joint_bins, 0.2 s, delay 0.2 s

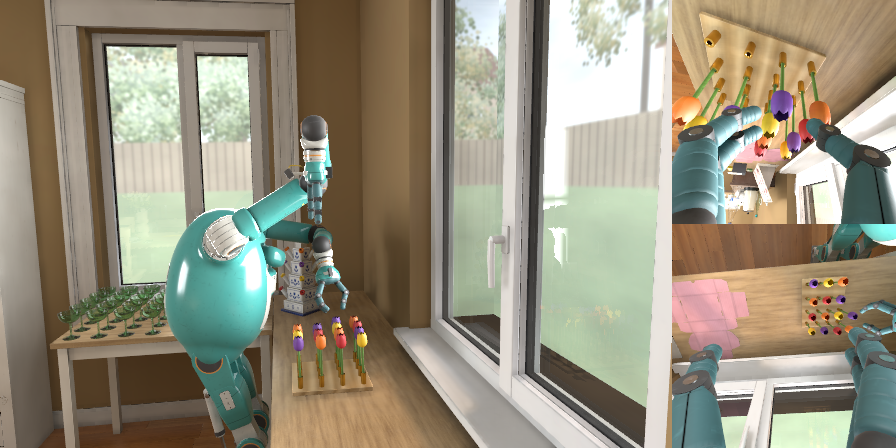R joints 128 9 77 101 54 116 -7, 288 -417 557, 0 0 -100, 0 100 0, 126, tips 0 -75 146, 12 74 147, -12 74 147. L joints 81 33 -72 114 -114 64 114, 361 -104 208, 13 -48 -87, 97 26 1, 46, tips 0 32 145, 12 -31 147, -12 -30 146. Torso joints 486. Base. Camera 216 -1606 656, 10 99 -10, 99 -11 -2

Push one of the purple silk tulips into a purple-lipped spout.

128 128 128 128 128 128 128 255 128 128 128 128 128 128 128 128 128 124 122 124 121 122 125 127 93 128 128 128 128 128 128 128 128 128 128 128 128 128
